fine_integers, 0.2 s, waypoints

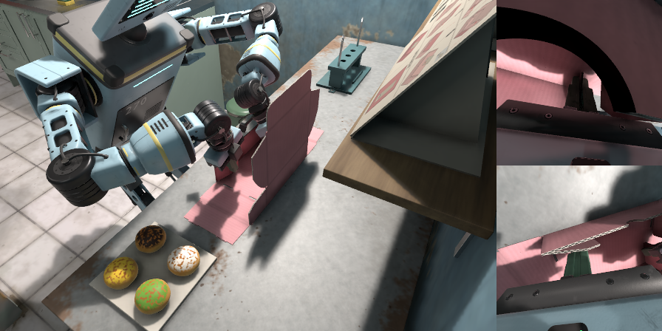R 529 -93 40, 1 30 -95, 2 95 30, 0. L 615 86 19, 58 12 -81, -19 98 1, 3. Camera 940 -627 657, -41 61 -67, 85 53 -3
52917,-9262,4042,290,31016,4788,0,61504,8566,1856,-2377,25019,860,280

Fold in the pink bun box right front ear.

52183,-8676,3887,242,31043,4865,28,61421,8625,298,-2402,24916,915,422
